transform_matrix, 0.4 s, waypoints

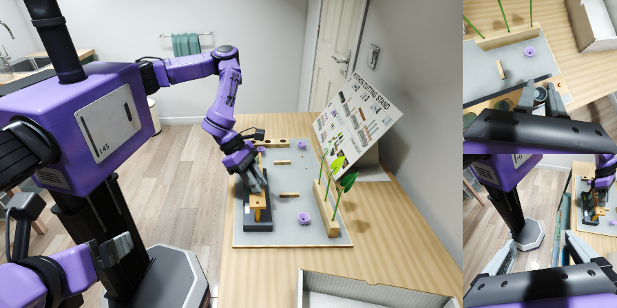R 345 -328 1107, -31 69 -66, 83 54 17, 94. L 518 49 959, 55 -14 -82, -24 -97 0, 24. Base. Camera 642 -479 1449, -29 77 -57, 95 31 -6
right matrix: -0.469 0.826 -0.313 0.345 0.490 0.538 0.686 -0.328 0.735 0.168 -0.657 1.107; gripper: 0.094
left matrix: 0.798 -0.237 0.554 0.518 -0.194 -0.971 -0.136 0.049 0.570 0.001 -0.821 0.959; gripper: 0.024
base: 0.000 0.000 0.000

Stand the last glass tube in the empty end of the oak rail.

left matrix: 0.799 -0.237 0.553 0.518 -0.195 -0.972 -0.134 0.049 0.569 -0.001 -0.822 0.956; gripper: 0.038
